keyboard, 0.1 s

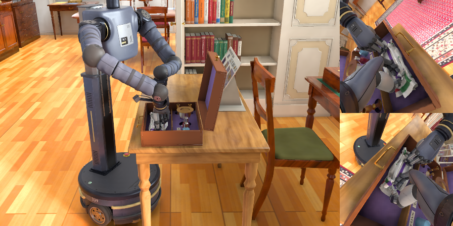R -66 708 1482, 1 99 -16, -1 16 99, 30, tips 15 25 124, 24 71 126, 7 70 125, -10 40 66, -21 39 59. L -70 710 1649, 0 99 15, -1 -15 99, 16, tips 16 -37 122, 24 -70 125, 7 -65 124, -10 -42 59, -21 -40 54. Base. Camera 742, -1 39 92, 100 2 0

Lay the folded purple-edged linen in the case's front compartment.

R> d1 f1 s3 x3 thumb -1 -2 1 L> w2 z3 thumb -1 9 2 middle 0 -3 2 ring 0 2 9 little 0 1 7
